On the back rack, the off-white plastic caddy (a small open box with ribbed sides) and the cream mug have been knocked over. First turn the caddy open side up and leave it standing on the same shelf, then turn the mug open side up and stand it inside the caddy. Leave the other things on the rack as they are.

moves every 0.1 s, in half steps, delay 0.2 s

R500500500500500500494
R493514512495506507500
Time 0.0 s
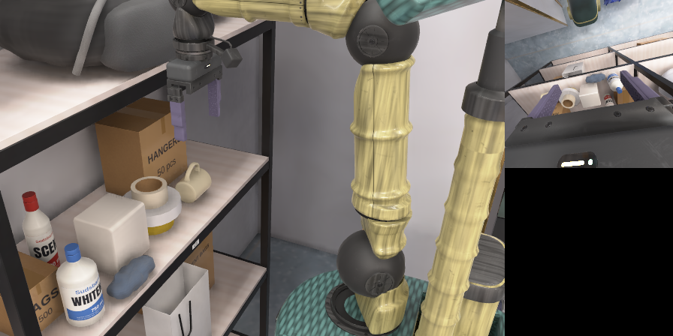C529 R477597458500600501457501410110e545546421

R480538529488512519494
R471554540483518526500
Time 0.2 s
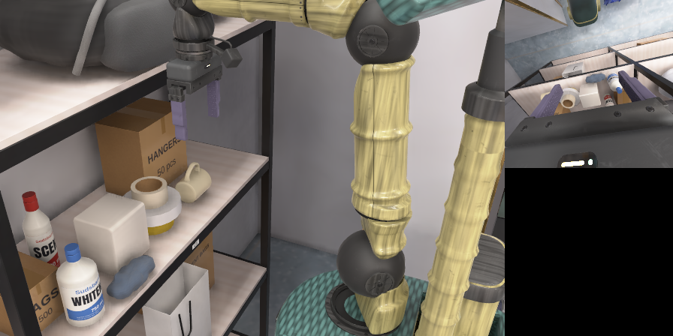C529 R477597458500600500457500410104e545546421

R470558544483520528494
R468558543482518529500
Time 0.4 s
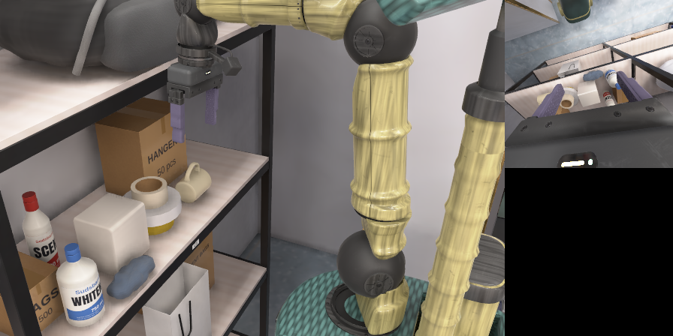C529 R474602462491600495452492412098e545546421

R469556541482518529493
R470556544484520530500
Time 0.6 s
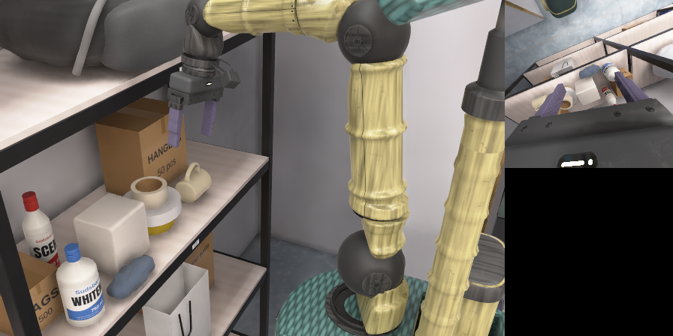C529 R471608466481598490448481417092e543546422

R471556547484520530494
R471554547482520529500
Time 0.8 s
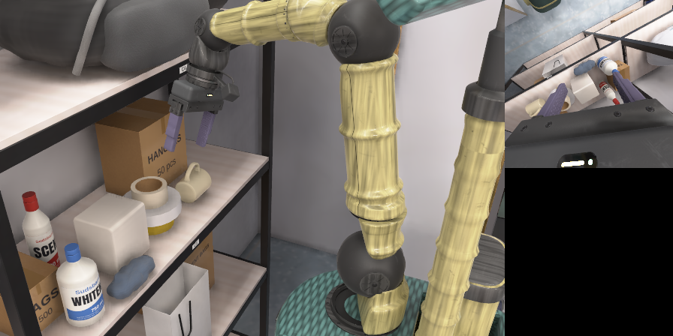C529 R467615471469594485445469422085e540546424

R471554547483520528494
R469554546485520528500
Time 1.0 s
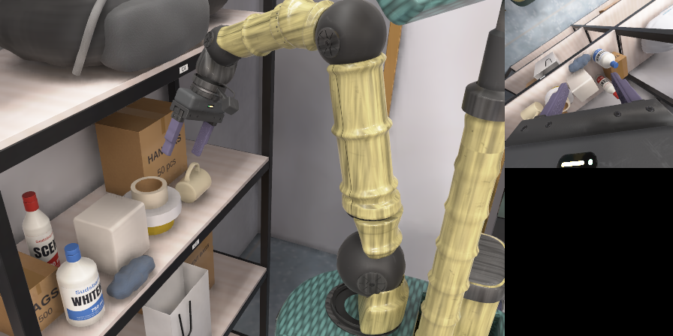C529 R464621476458589482444459429079e536547425

R471554547485520528494
R473554547482520529500
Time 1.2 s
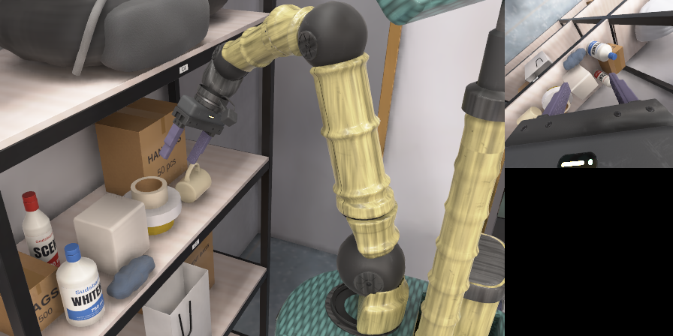C529 R461627481448583479443448436073e530549429

R473554547482518529494
R471554547483518528500e440540560
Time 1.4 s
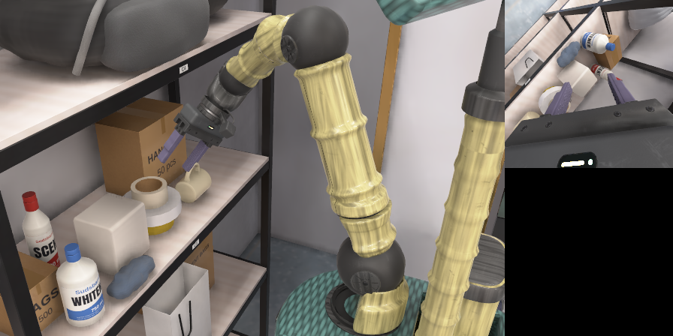C529 R458632485438575479445438444067e524551433

R471554547483520528493
R471552547485520528500
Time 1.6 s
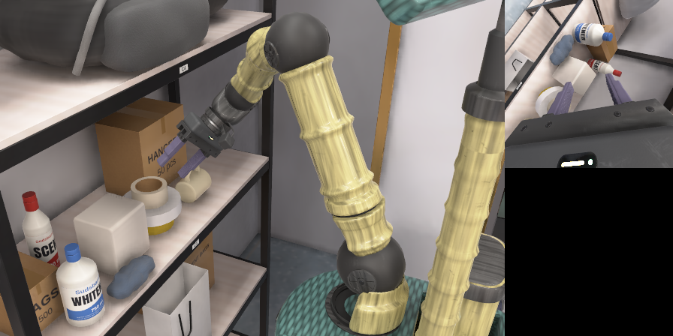C529 R455638491428566478449429452061e518554440

R473552547484520530494
R475552548482518529500
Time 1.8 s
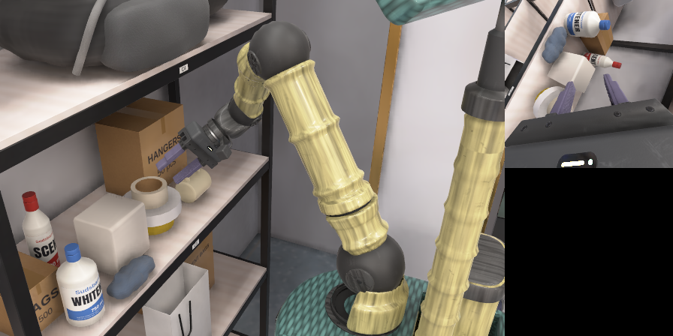C529 R452643494422560479452423458054e512559447

R475552548483518528494
R475552546483518528500
